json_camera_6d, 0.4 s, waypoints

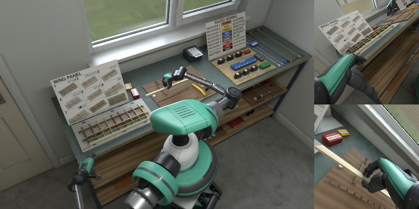R 69 -124 1679, -5 66 75, -56 -64 53, 13, tips 15 33 123, 23 61 125, 6 62 126, -10 42 56, -22 42 51. L -331 345 1326, 19 42 89, 10 89 -44, 96, tips 15 12 123, 21 -106 124, 4 -106 125, -13 -107 122, -28 -104 102. Base. Camera 2106, 4 -66 -75
{"right": {"position": [0.069, -0.124, 1.679], "rotation": [-0.828, 0.395, -0.399, -0.559, -0.640, 0.527], "gripper": 0.013, "thumb": [0.015, 0.033, 0.123], "index": [0.023, 0.061, 0.125], "middle": [0.006, 0.062, 0.126], "ring": [-0.010, 0.042, 0.056], "little": [-0.022, 0.042, 0.051]}, "left": {"position": [-0.331, 0.345, 1.326], "rotation": [0.976, -0.172, -0.131, 0.098, 0.892, -0.441], "gripper": 0.096, "thumb": [0.015, 0.012, 0.123], "index": [0.021, -0.106, 0.124], "middle": [0.004, -0.106, 0.125], "ring": [-0.013, -0.107, 0.122], "little": [-0.028, -0.104, 0.102]}, "base": [0.000, 0.000, 0.000]}

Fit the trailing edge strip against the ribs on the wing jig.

{"right": {"position": [-0.060, -0.071, 1.627], "rotation": [-0.834, 0.393, -0.388, -0.551, -0.643, 0.532], "gripper": 0.000, "thumb": [0.017, 0.047, 0.120], "index": [0.022, 0.053, 0.122], "middle": [0.005, 0.052, 0.121], "ring": [-0.011, 0.042, 0.056], "little": [-0.021, 0.041, 0.052]}, "left": {"position": [-0.331, 0.345, 1.326], "rotation": [0.976, -0.171, -0.131, 0.097, 0.892, -0.441], "gripper": 0.096, "thumb": [0.015, 0.012, 0.123], "index": [0.021, -0.106, 0.124], "middle": [0.004, -0.106, 0.125], "ring": [-0.013, -0.107, 0.122], "little": [-0.028, -0.104, 0.102]}, "base": [0.000, 0.000, 0.000]}
